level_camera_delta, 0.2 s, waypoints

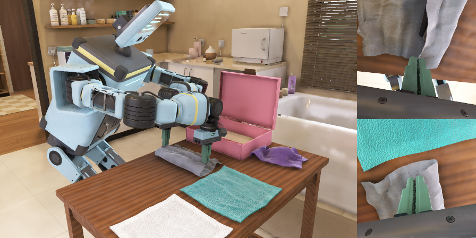R 90 511 1052, -10 99 -9, -72 -13 -68, 2. L -71 511 1229, -10 99 -9, -72 -13 -69, 2. Base. Camera 1287, -1 31 95, 100 3 0

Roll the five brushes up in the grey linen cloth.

R509509507497500502498 L505510506497500503498 B500500500
